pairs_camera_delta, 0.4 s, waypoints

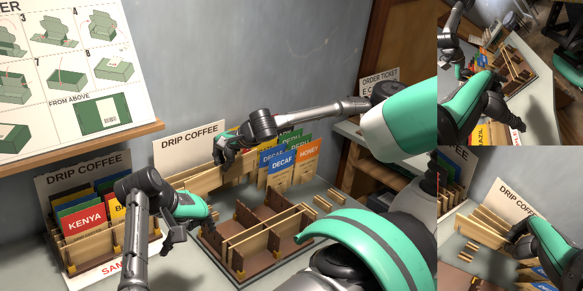R 13 57 1105, -9 79 60, -57 -54 62, 0, tips 15 40 124, 24 54 125, 5 55 125, -9 40 59, -21 40 54. L -61 194 838, -11 76 64, -82 29 -50, 72, tips 15 12 123, 15 -106 124, 6 -44 75, -10 -40 66, -21 -39 59. Base. Camera 784, 2 -85 -52

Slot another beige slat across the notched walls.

R: position x=+54 y=+30 z=-73 rotation rx=+0.0 ry=-0.2 rz=+0.2 thumb thumb_x=+2 thumb_y=+19 thumb_z=-7 index index_x=-2 index_y=-10 index_z=-4 middle middle_x=+0 middle_y=-8 middle_z=-4 ring ring_x=-1 ring_y=+0 ring_z=-1 little little_x=+0 little_y=+1 little_z=-2 | L: position x=-4 y=+0 z=-3 rotation rx=-0.4 ry=+0.0 rz=+0.0 grip=-1 thumb thumb_x=+0 thumb_y=+0 thumb_z=+0 index index_x=+0 index_y=-1 index_z=+0 middle middle_x=+0 middle_y=+0 middle_z=+0 ring ring_x=+0 ring_y=+0 ring_z=-1 little little_x=+0 little_y=+0 little_z=-1 | base forward=+0 left=+0 turn_left=+0.0
